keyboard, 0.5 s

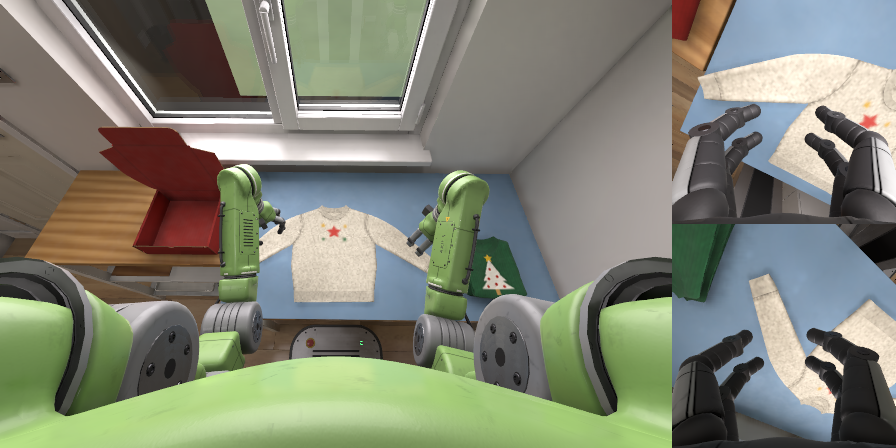R 268 677 299, 0 100 -1, -82 0 -57, 60, tips 18 -43 147, 18 34 147, -18 34 147, -18 -33 147. L -220 703 342, 0 100 0, 82 0 57, 61, tips 18 43 147, 18 -34 147, -18 -34 147, -18 34 147. Base. Head 0 62. Camera 845, 0 88 47, 100 0 0

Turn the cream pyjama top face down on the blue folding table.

R> a46 f4 w55 q18 x14 thumb 0 7 0 index 0 -3 0 middle 0 -3 0 ring 0 3 0 L> d26 r5 w41 q18 x15 thumb 0 -7 -1 index 0 3 0 middle 0 3 0 ring 0 -3 0
